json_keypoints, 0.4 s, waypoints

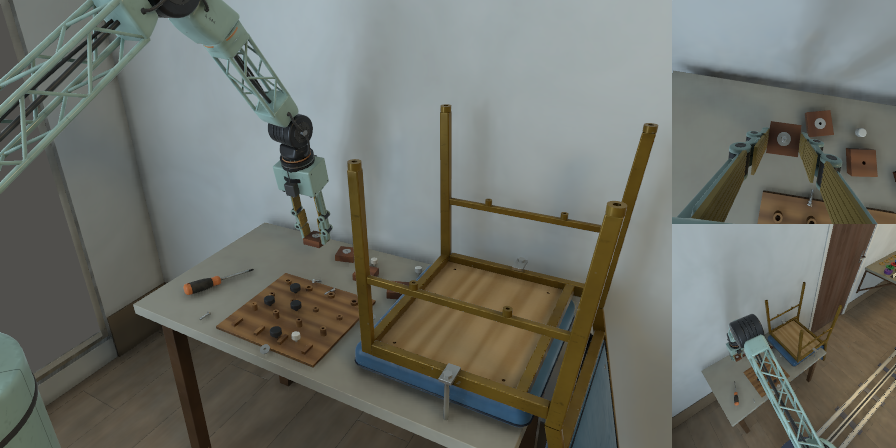R 618 -732 88, 17 -15 -97, -71 -70 -1, 54. Base. Camera -765 -489 803, 88 -19 -44, -24 -97 -6
{"arm": {"points": [598.3, -714.1, 204.6, 644.9, -705.9, 88.2, 591.7, -758.1, 87.1]}, "base": [0.0, 0.0, 0.000]}

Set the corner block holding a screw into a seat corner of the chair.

{"arm": {"points": [522.9, -740.3, 240.3, 565.2, -749.7, 123.5, 500.2, -764.9, 120.3]}}
